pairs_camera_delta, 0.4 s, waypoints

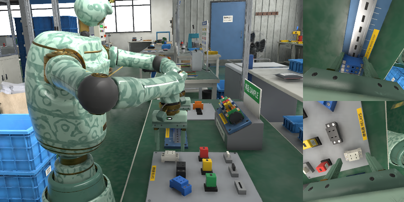R 62 152 877, 3 97 25, -99 -1 13, 72. L 113 105 1144, 3 96 26, -100 1 8, 55. Base. Camera 427, -3 -97 -26

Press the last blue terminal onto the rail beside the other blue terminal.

R: position x=+1 y=+9 z=+2 rotation rx=+0.0 ry=-0.1 rz=+0.0 | L: position x=+0 y=+3 z=+1 grip=+10 | base forward=+0 left=+0 turn_left=+0.0
